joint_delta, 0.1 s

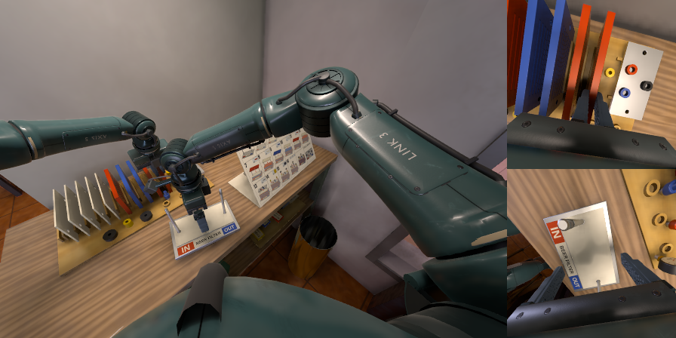R joints 102 -4 -116 81 -73 66 -26, 426 78 72, 0 0 -100, 97 25 0, 104. L joints 99 26 -118 67 -88 66 72, 624 221 87, 22 13 -97, 50 -87 0, 12. Torso joints 419. Base. Camera 111 -18 503, 73 -16 -67, -21 -98 0

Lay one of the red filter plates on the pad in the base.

R529515524496546528520500 L501500500500501501500495
